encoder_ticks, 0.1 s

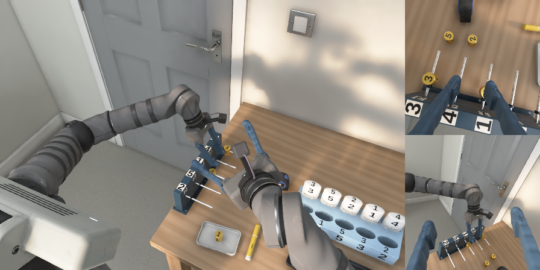R joints 69 38 -43 136 -128 70 -17, 433 38 1243, 38 87 -32, 89 -24 39, 124. L joints 53 44 -50 88 -131 95 -65, 610 230 885, 17 -39 -91, -93 -37 -1, 40. Camera 70 -293 1822, 46 50 -74, 71 -70 -3
2829,2480,1555,3591,589,2846,1854,124,2651,2552,1481,3054,557,3131,1314,40

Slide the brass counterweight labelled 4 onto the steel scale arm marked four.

2830,2480,1554,3591,588,2847,1855,124,2611,2576,1486,3125,556,3119,1359,40
